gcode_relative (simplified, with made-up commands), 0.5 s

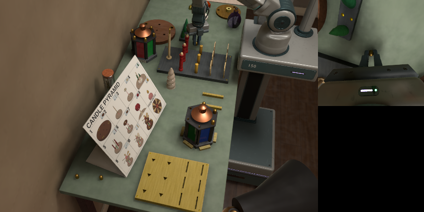R -110 -359 17, 0 1 -100, -50 86 1, 14. Base. Camera 1329 -210 1145, -63 -16 -76, -24 97 0

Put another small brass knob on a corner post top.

G91 G1 X1.3 Y0.8 Z38.4 A-0.2 B-0.1 C0.3 S0.0
